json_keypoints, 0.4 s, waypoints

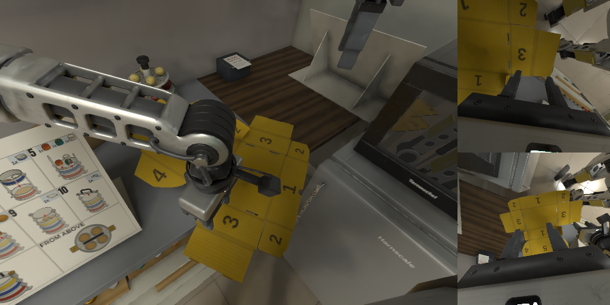R 400 -249 376, 0 0 -100, -86 50 0, 50. L 285 -20 141, 0 0 -100, -77 64 0, 50. Base. Head -10 50. Camera 116 -14 517, 63 -11 -77, -18 -98 0
{"right": {"points": [399.3, -249.4, 496.3, 430.2, -267.1, 376.4, 369.5, -231.8, 376.1]}, "left": {"points": [285.8, -19.5, 261.2, 258.7, 2.6, 141.3, 312.3, -41.8, 141.1]}, "base": [0.0, 0.0, 0.000], "head": [-0.176, 0.873]}

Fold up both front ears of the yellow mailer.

{"right": {"points": [466.4, -282.3, 369.8, 494.3, -298.6, 249.0, 434.4, -262.1, 250.7]}, "left": {"points": [257.8, -75.5, 237.8, 232.1, -56.5, 117.0, 287.4, -98.6, 118.6]}, "base": [-0.2, 0.0, 0.000]}
